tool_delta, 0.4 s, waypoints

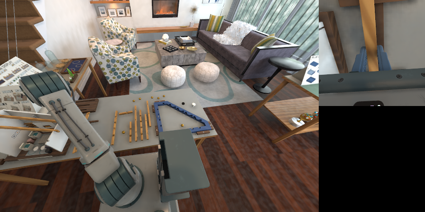R -570 704 385, 0 100 0, 99 0 16, 19. Base. Head -97 49. Camera 741, 0 75 66, 100 0 0

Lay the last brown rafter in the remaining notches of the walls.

R492485340501513515481 B500500500 E500500
